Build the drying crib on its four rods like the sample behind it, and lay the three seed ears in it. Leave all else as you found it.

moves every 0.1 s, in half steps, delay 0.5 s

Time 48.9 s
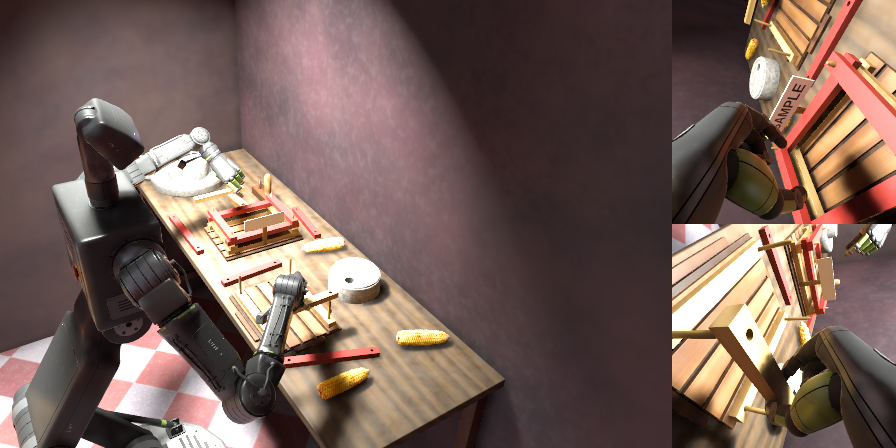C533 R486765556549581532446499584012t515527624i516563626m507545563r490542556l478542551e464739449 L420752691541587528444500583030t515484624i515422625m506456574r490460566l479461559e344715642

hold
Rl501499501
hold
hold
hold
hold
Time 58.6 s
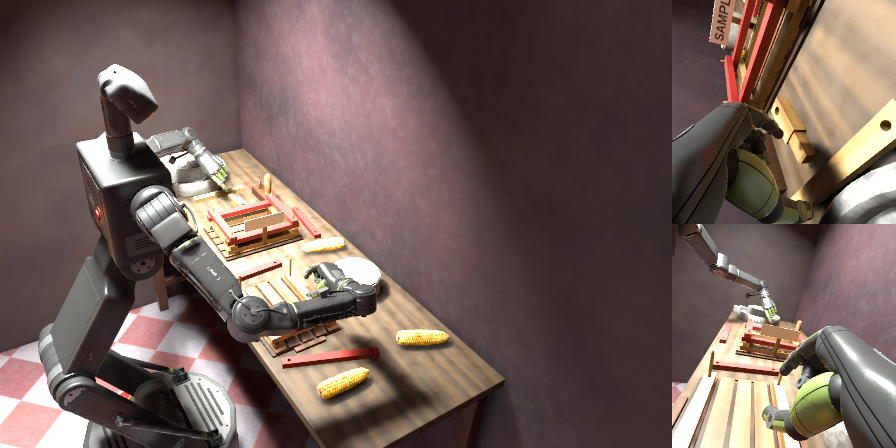C533 R490752562442573537483445582023t515520624i515573626m507543574r490540566l478539560e458726495 L393780755541587529444499583053t515500624i515407625m506456574r490460566l479461559e334721698

L498498499
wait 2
L499514497
L500530496
L503538495
L502536496
L499530497
R498498499 L498524499
L498512499
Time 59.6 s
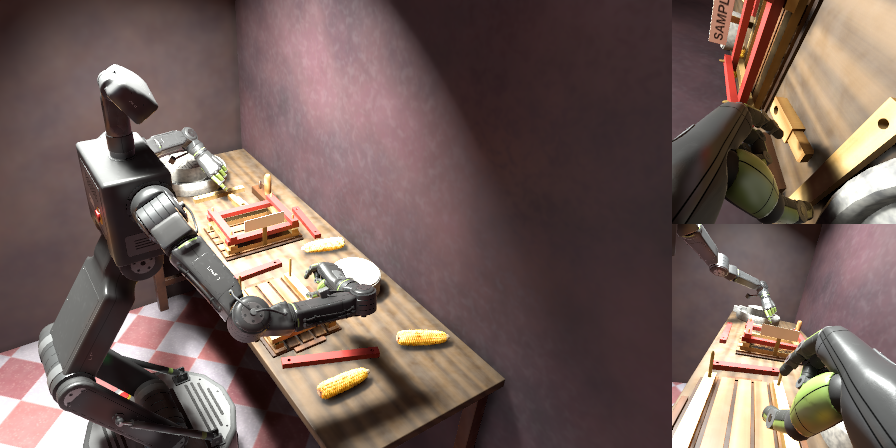C533 R490752562442573537483445582023t515520624i515573626m507543574r490540566l478539560e458726495 L393781755541587529444499583053t515500624i515407625m506456574r490460566l479461559e335722698

hold
Lt500501500
L498498499
hold
Lt501495500i500508500
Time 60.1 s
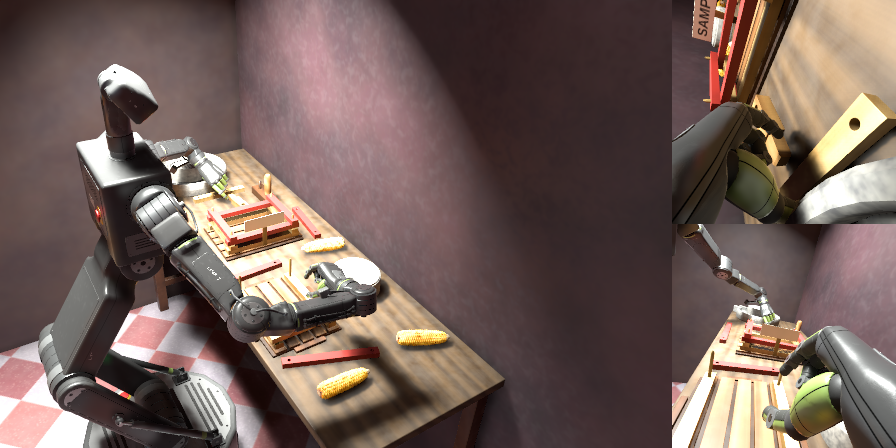C533 R490752562442573537483445582023t515520624i515573626m507543574r490540566l478539560e458726495 L393790755541586529444499583052t515499624i515407625m506456574r490460566l479461559e341724697

Lt501489500i500514500
Li500514500
Lt500489500i500513500
Lt500501500i500505501
Lt500496500i500504500m500500499r500500499
Lt500491499i500508499m500500497r500500497l500500498
Lt501487499i501511498
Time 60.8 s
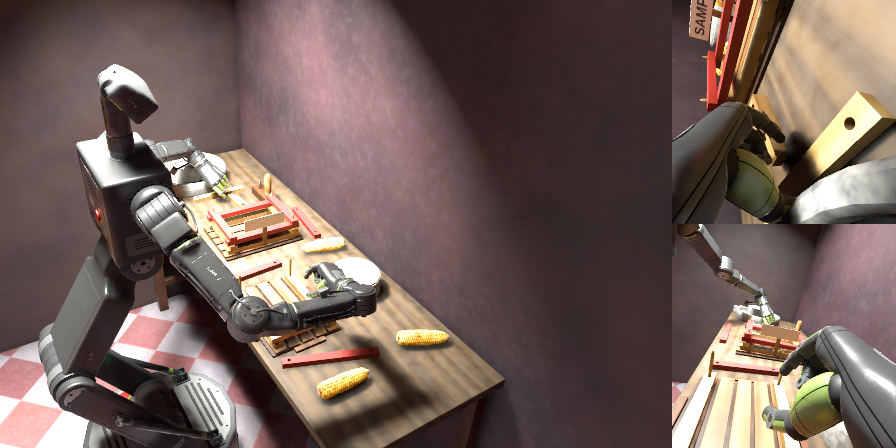C533 R490753562442573537483445582023t515520624i515573626m507543574r490540566l478539560e458726495 L393791755541587529444499583041t515492625i515417625m506456574r490460566l479461559e342724697

Lt499500500i500501500m500500501r500500501l500500501
Lt500498500i500503500m500500502r500500501l500500501
Lt500494499i500507499m500500499r500499499l500500499
Lt501489498i501511498m500500497r500500497l501500497
Lt500499500i500498500m500500501r500500501l500500501
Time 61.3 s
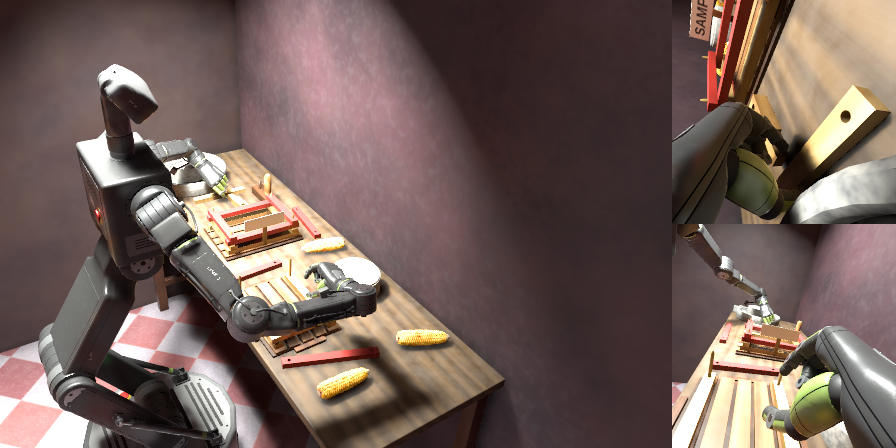C533 R490752562442573537483445582023t515520624i515573626m507543574r490540566l478539560e458726495 L393791755541587529444499583025t515483624i515429625m506456572r490460564l479461558e342724697

Lt499500501i499492502l500500502
Lt499501501i499491502m500500502l500500502
L499500497i499496501m500500501l500500501
L499502497
L498504499i500501500
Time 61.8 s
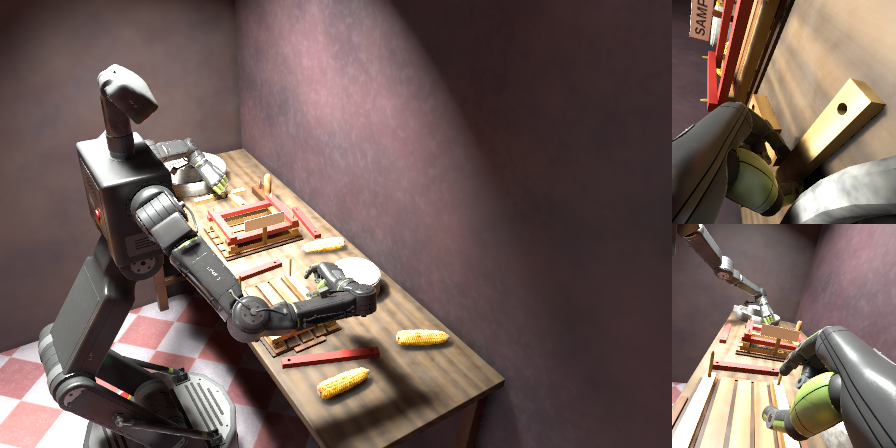C533 R490752562442573537483445582023t515520624i515573626m507543574r490540566l478539560e458726495 L393791755541587529444499583013t516475623i516437624m507456571r490460563l479461557e342724697

L498502499
L499500497
hold
hold
hold
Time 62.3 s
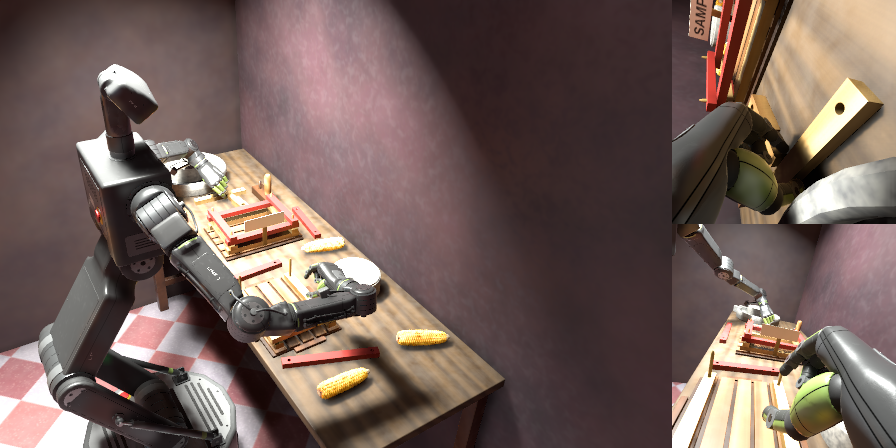C533 R490752562442573537483445582023t515520624i515573626m507543574r490540566l478539560e458726495 L393792755541587529444499583019t515477624i515429626m507457574r490460566l478461559e342724697

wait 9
Lt500495500i500507500
hold
Lt500495500i500507500
Lt500499500i500505500
Lt501496499i501507498
Lt501491498i502510497m500500497r500499498l501500498
Lt501487497i502512496r500500497
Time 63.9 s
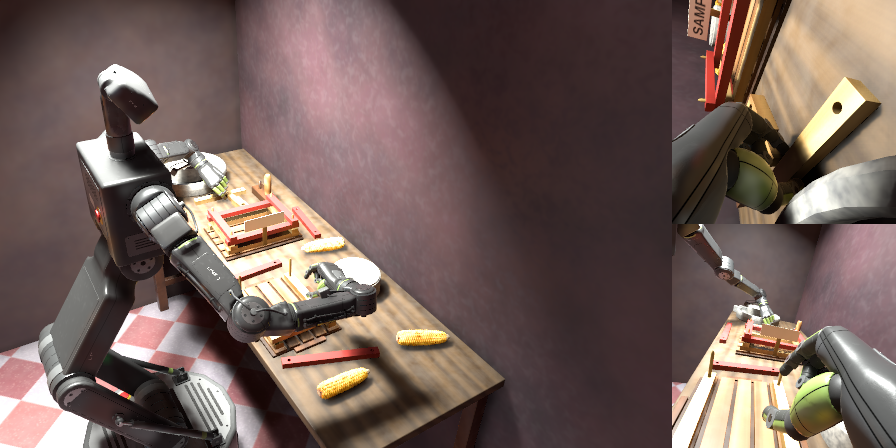C533 R490752562442573537483445582023t515520624i515573626m507543574r490540566l478539560e458726495 L393792755541587529444499583015t515475625i515433626m507457574r490460566l478461559e343724697

Lm500500497l501499497
L498480499t501486496i501512496m500500497r500500497
L498448499m500500497r500500497l500500498
L502420492t501487497m500500497l500500498e431486501
L507406475m500500497r500500497l500500498e420478500
L515408454
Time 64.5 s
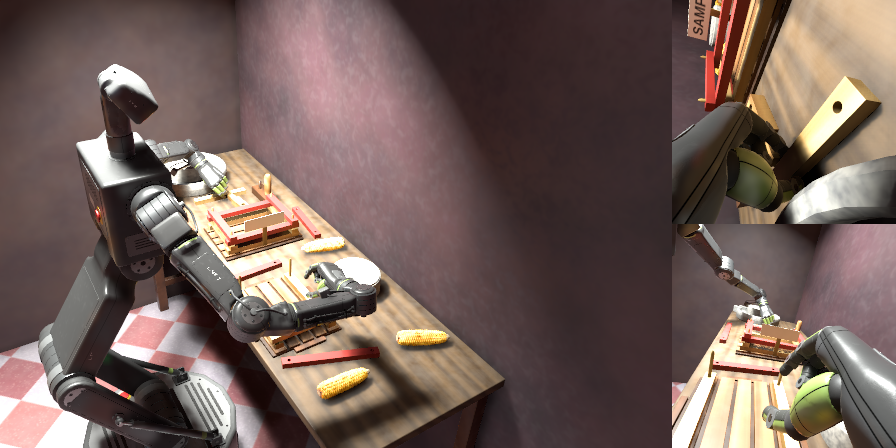C533 R490752562442573537483445582023t515520624i515573626m507543574r490540566l478539560e458726495 L393792755541587529444499583012t515473625i516437626m507456572r490459564l479461558e343724697

L525418432m500500497r500499497l500499498
L533436416
L538452405m500500497l500499498
L540464402m500499498r499499498l500499498e461476495
L541472398e470478497
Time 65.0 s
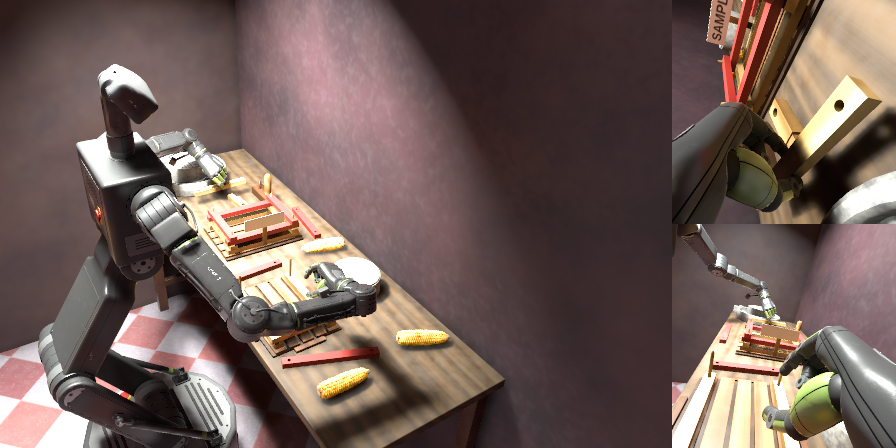C533 R490752562442573537483445582023t515520624i515573626m507543574r490540566l478539560e458726495 L394778753541587529444499583011t515473624i515437626m507456568r491460560l479460555e330721697

L541476398e481484498
L542478396m500499499r500498499
L541476398
L541478398
L541478398
